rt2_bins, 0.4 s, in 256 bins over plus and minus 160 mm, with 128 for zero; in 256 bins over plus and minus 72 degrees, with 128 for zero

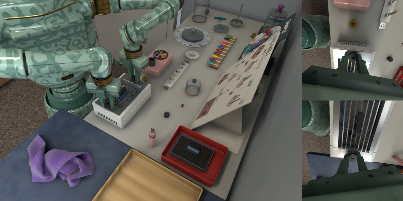R 494 69 92, 0 0 -100, 67 74 0, 24. L 419 226 92, 0 -1 -100, 95 32 -1, 24. Base. Camera 1036 -89 725, -56 36 -75, 54 84 1

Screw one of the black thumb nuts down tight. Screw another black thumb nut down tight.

0 127 128 128 128 128 54 213 128 128 128 128 128 54 213 128 128 128
